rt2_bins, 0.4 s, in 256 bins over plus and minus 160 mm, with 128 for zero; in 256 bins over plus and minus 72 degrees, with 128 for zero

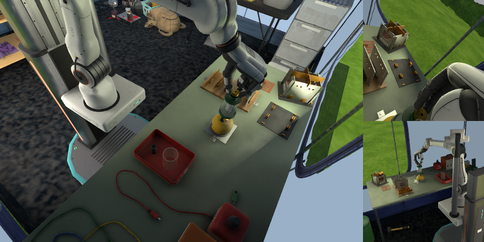R 627 166 235, 0 1 -100, 87 49 0, 18, tips 20 46 176, 34 83 177, 9 87 178, -14 60 80, -31 59 72. Base. Camera 697 -363 684, -27 54 -80, 84 54 7

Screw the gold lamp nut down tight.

0 128 128 127 128 128 85 251 129 129 127 128 128 128 128 128 128 128 128 128 128 128 128 128 128 128
